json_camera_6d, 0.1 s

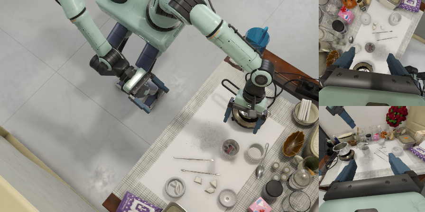R -10 -22 1374, 75 66 3, -63 73 -27, 94. L 278 59 1282, -14 70 70, -91 -36 19, 94. Camera 1467, -4 -38 -92
{"right": {"position": [-0.010, -0.022, 1.374], "rotation": [0.205, -0.185, -0.961, -0.630, 0.726, -0.274], "gripper": 0.094}, "left": {"position": [0.278, 0.059, 1.282], "rotation": [-0.386, 0.610, -0.692, -0.912, -0.363, 0.189], "gripper": 0.094}}

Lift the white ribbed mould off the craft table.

{"right": {"position": [-0.009, -0.017, 1.385], "rotation": [0.205, -0.185, -0.961, -0.630, 0.726, -0.274], "gripper": 0.094}, "left": {"position": [0.278, 0.064, 1.293], "rotation": [-0.386, 0.610, -0.692, -0.912, -0.363, 0.189], "gripper": 0.094}}
